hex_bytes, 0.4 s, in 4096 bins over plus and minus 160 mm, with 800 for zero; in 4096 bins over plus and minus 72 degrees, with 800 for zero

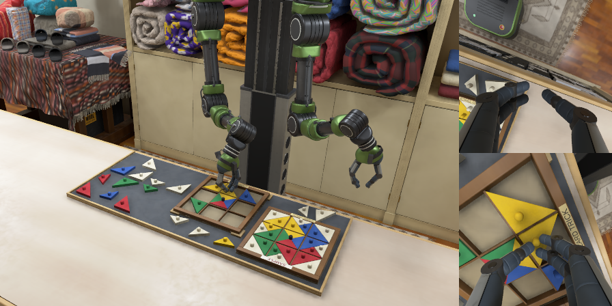R 21 864 1311, 3 100 3, 80 -4 60, 4, tips 0 -10 145, 12 14 147, -12 7 146. L 500 772 1226, 0 100 0, 98 0 -19, 20, tips 0 19 146, 12 -18 146, -12 -18 146. Base. Camera 1809, 1 48 88, 100 -3 0

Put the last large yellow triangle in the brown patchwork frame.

8C777C6C08058008AED6D8007AD80780083480180086E80C800800800800800800D73800800800800800800800800800800800800
